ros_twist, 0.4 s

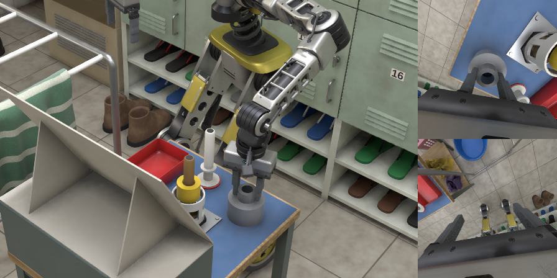R 403 24 247, 0 0 -100, 0 -100 0, 110. L 395 571 72, 0 0 -100, 55 -84 0, 42. Camera 1201 1475 1147, -48 -63 -61, -81 58 4

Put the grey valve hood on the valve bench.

right_twist: {linear: {x: 0.000, y: 0.000, z: 0.000}, angular: {x: 0.00, y: 0.00, z: 0.00}}
right_gripper: {position: 0.110}
left_twist: {linear: {x: 0.000, y: -0.001, z: -0.001}, angular: {x: 0.01, y: 0.00, z: 0.00}}
left_gripper: {position: 0.063}
